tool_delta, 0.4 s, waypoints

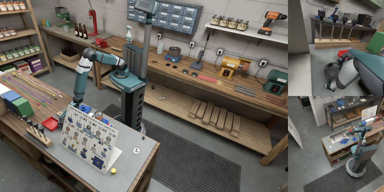R -522 978 799, 13 88 -45, -96 0 -28, 45, tips 15 6 124, 15 88 126, 6 44 74. Base. Camera 1008, 6 61 79, 100 -9 0

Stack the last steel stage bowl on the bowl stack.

R500500500500500500476t500513500i500489500m500500497
